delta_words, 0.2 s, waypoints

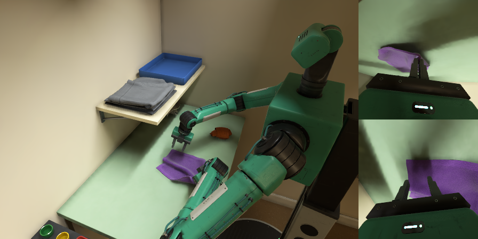R 9 878 1005, -24 97 7, 93 25 -29, 50. L 102 885 774, -33 84 43, -79 0 -62, 3. Base. Camera 953, 1 56 83, 100 -2 0

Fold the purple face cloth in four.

R left 1 near 2 tipnear 1 L right 0 tipaway 0 close 3 B500500500
